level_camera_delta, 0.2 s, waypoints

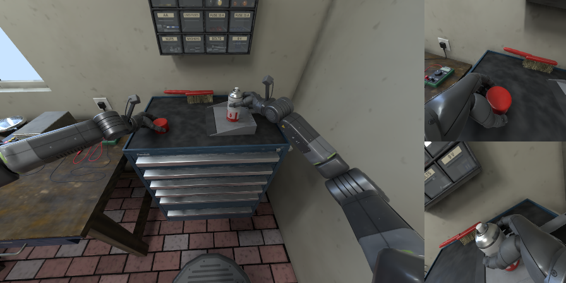R 106 317 599, -83 38 40, 44 0 90, 69, tips 16 6 124, 21 89 125, 4 90 126, -13 89 122, -28 86 109. L -235 389 512, 60 70 39, 54 0 -84, 69, tips 16 -6 124, 22 -90 126, 4 -90 125, -12 -83 122, -26 -85 109. Camera 419, 0 69 72, 100 0 0

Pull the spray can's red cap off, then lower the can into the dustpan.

R504497498500500500527t499485499i499513500m500516499r500516500l500513496 L498497499500500500526t499514500i500485499m500484500r500479499l499484494
